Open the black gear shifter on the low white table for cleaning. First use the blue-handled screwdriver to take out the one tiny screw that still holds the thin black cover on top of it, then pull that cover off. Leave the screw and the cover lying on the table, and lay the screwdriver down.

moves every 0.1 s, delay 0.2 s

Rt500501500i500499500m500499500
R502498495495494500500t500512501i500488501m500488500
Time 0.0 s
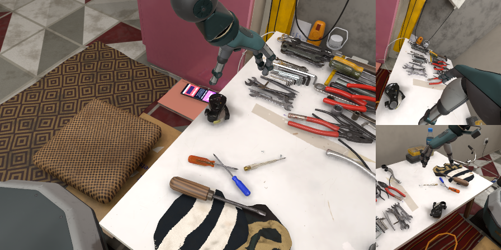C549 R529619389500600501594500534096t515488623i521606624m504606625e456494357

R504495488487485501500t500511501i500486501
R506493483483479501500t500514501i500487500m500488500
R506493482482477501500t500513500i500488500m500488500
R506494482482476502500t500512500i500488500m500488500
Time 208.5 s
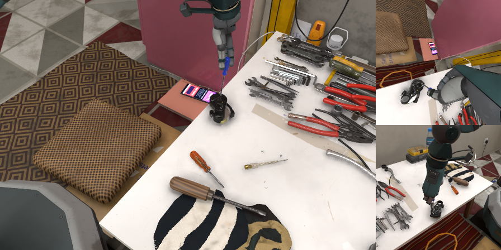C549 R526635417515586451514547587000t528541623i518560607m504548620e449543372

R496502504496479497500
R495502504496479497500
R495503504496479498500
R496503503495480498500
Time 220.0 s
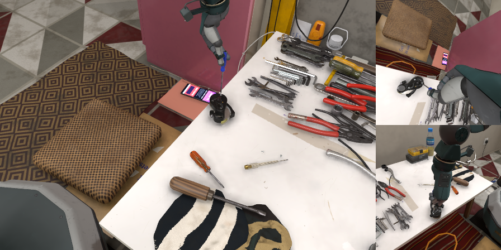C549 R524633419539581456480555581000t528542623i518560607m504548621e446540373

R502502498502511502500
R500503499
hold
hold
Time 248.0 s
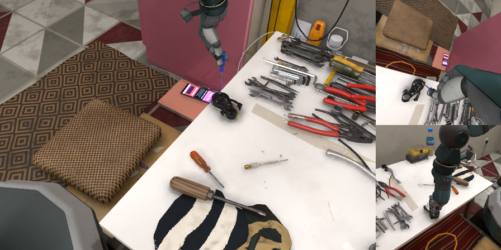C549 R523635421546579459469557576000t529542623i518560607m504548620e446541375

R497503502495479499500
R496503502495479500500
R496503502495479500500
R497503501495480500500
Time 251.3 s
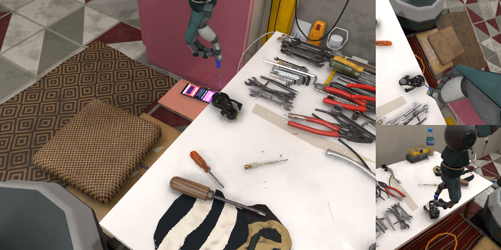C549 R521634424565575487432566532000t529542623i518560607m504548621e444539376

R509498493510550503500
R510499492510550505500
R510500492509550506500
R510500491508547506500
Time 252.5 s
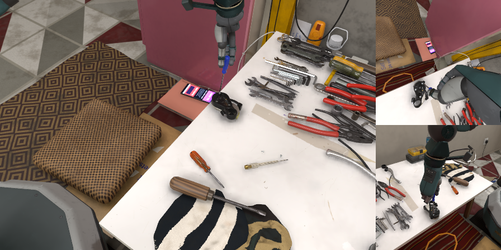C549 R526634417506587450523547585000t529542623i518560607m504548621e450545372

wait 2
R500500499
hold
R500501500
R500502500
R500502500
R500502500
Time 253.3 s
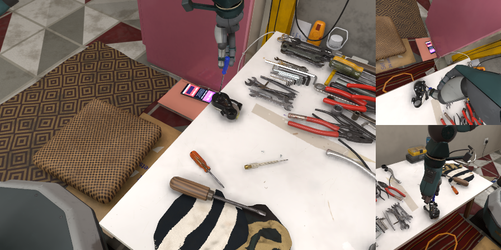C549 R526635417506587450522547585000t529542623i518560607m504548621e450545372

R500503500
R500503500500500500500
hold
hold
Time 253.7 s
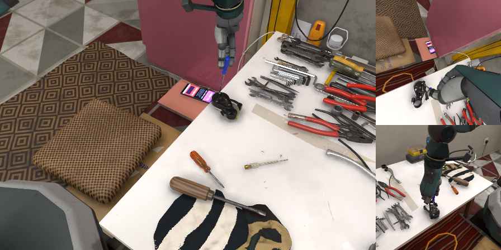C549 R526635417506587450522547585000t528542624i518560607m504548620e450546373

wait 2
R500501500
R500499500
R500499500
R500499500
hold
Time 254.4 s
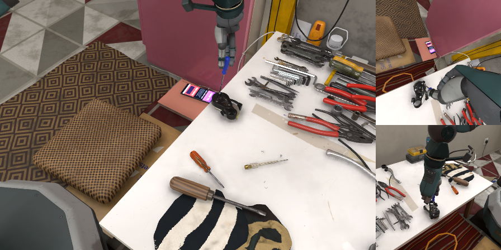C549 R526635417506587450522547585000t528542623i518560607m504548621e450546373

hold
R500501500
R500502500
R500502500
R500502500
hold
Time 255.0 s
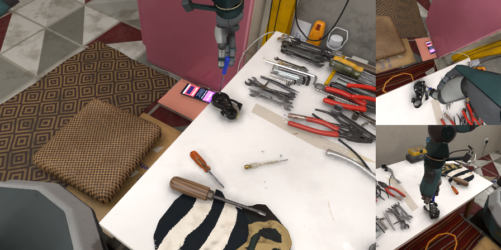C549 R526635417506587450522547585000t528542623i518560607m504548621e450546373

R500502500
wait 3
R498502501499492499500
R496502503498483497500
R495502504497480497500
R495502504497480497500
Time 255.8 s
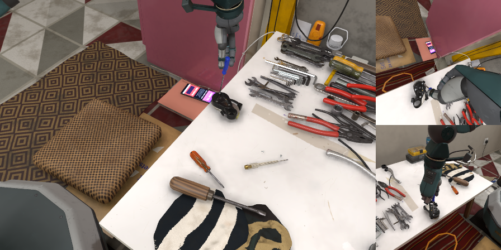C549 R526635417508586450519548586000t528541624i518560607m504548620e450546373

R496502504497479497500
R495502504496479497500
R495503503496479498500
R496502503496480498500
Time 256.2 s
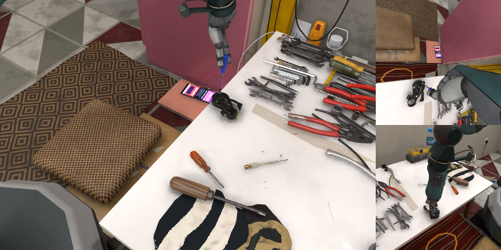C549 R525635419527583452496551586000t528542624i518560607m504548620e448543374

R496502503496480498500
R496503504496479498500
R495503503496479499500
R495503503495480499500
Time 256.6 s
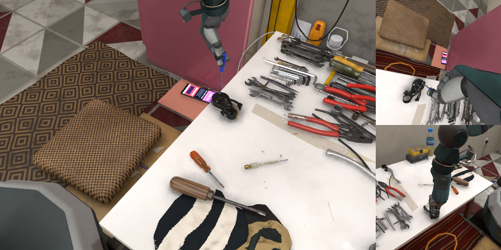C549 R524635421543580457474556579000t528542623i518560607m504548620e446541375

R496503502495480499500
R497503502495480500500
R496503502495480500500
R496503502495480500500
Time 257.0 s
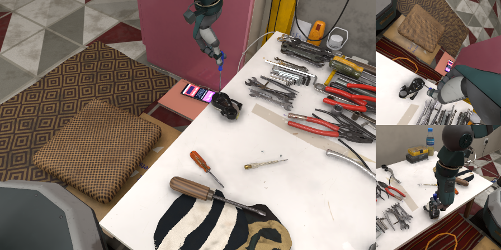C549 R522635423556576467454561564000t528542624i518560607m504548620e445540375

R497503501495480500500
R497503501495480501500
R497502501495480501500
R498502501496481501500
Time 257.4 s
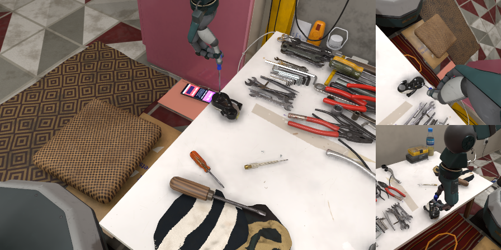C549 R521636424563575479438565544000t528542623i518560607m504548620e444540376

R498502500496481501500
R498503500496481502500
R498502500495480503500
R499502500496480503500
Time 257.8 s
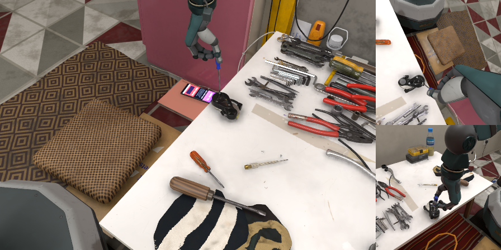C549 R520636425566575493428566522000t528542623i518560607m504548620e444540376

R499502500496481503500
R500502499496481503500
R500502499497481503500
R500502499497481503500
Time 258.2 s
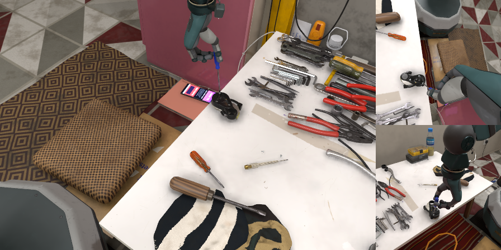C549 R520636425564577507423564497000t529542623i518560607m504548620e444541377

R501502499497482504500
R501501498497483504500
R501502498498489503500
R500502499
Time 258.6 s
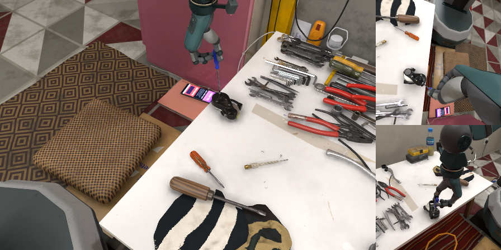C549 R519636425556580520424560473000t528542623i518560607m504548620e445543377

R500502500500499500500
hold
hold
hold
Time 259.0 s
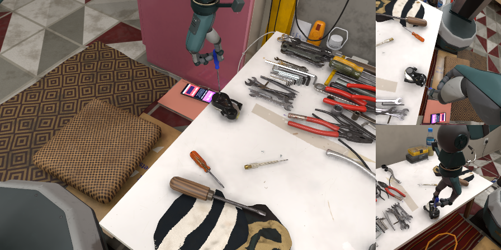C549 R519636425552582524426558465000t529542623i518560607m504548620e446544377

R500500500
R500498500
R500496500
R500494500500503499500
R500496501502519496500
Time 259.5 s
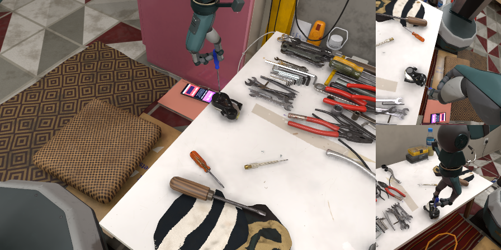C549 R519636425552582524426558465000t528542623i518560607m504548621e446543377

R500499502505536494500
R500499502508545493500
R502499501509547494500
R504499499510547496500
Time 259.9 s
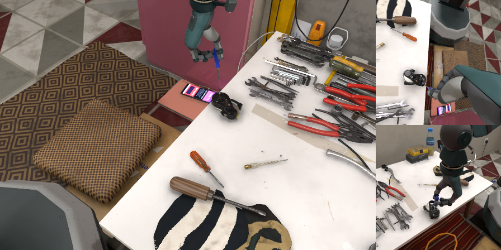C549 R520634425561579511423562487000t529542623i518560607m504548621e445541376

R506498498511548497500
R507497496511549499500
R508498495511549501500
R510499494510550503500
